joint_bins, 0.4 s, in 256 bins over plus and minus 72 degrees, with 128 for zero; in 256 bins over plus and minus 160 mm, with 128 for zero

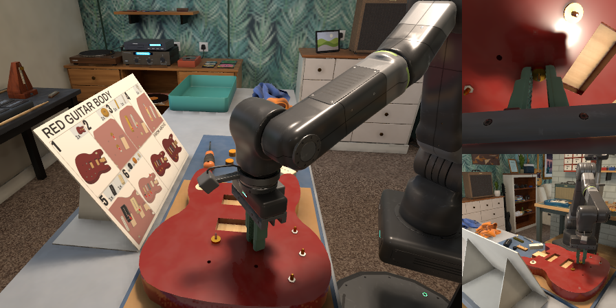R joints -55 39 71 0 70 8, 429 416 71, 0 0 -100, 73 -68 0, 16. Torso joints 337. Camera 307 824 471, 34 -82 -47, -92 -39 0

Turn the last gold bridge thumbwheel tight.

128 128 128 128 128 218 0 128
